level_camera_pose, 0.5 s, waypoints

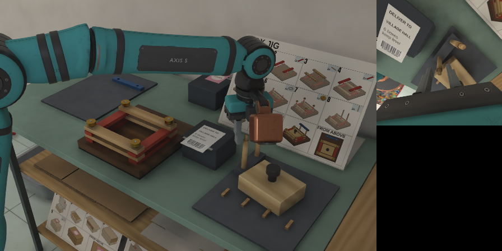R 145 605 883, 0 100 0, 98 0 20, 33. Base. Camera 730, 0 54 84, 100 1 0
R536651471500600500598500520033 B500500500

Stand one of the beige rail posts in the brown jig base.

R536657471
